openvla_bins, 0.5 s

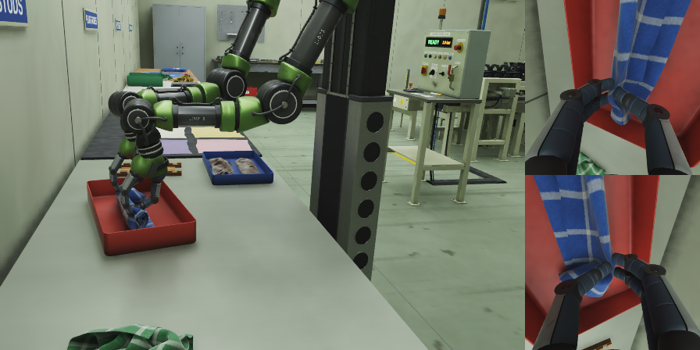R -406 32 1315, -40 91 9, -82 -30 -49, 0, tips 0 -9 144, 12 7 147, -12 7 147. L -325 84 1154, -39 91 10, 82 30 50, 0, tips 0 8 144, 12 -5 147, -12 -6 146. Base. Camera 1316, 4 -96 -29

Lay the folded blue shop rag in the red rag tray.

115 146 127 134 132 115 0 128 128 128 128 128 128 128 128 128 115 146 127 133 132 115 0 128 128 128 128 128 128 128 128 128 128 128 128
